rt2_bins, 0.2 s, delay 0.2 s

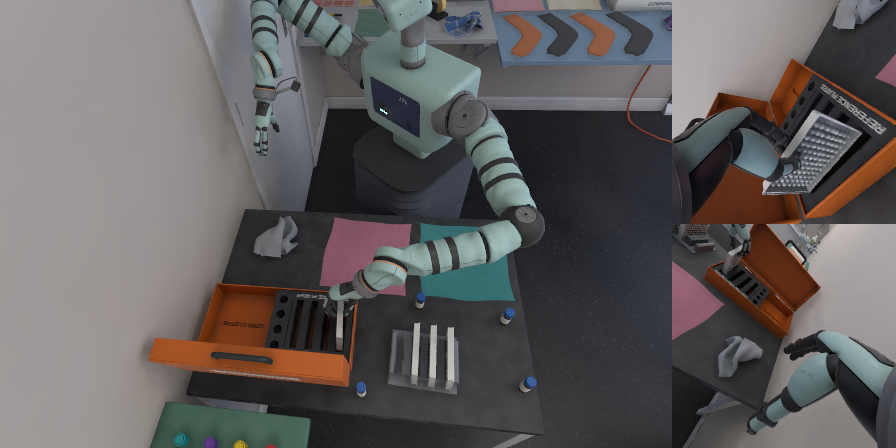R 430 -177 274, 0 0 -100, 86 50 0, 81, tips 13 -10 103, 18 89 104, 3 90 105. L 601 300 138, 27 12 -96, -70 71 -11, 9, tips 13 -28 104, 17 -49 106, 4 -50 104. Base. Camera 805 623 1010, -34 -49 -80, -75 66 -8

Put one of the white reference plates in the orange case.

0 128 128 128 128 128 128 0 128 128 128 128 128 128 128 128 128 128 128 125 128 128 128 255 128 128 128 128 128 128 128 128 128 128 128 128
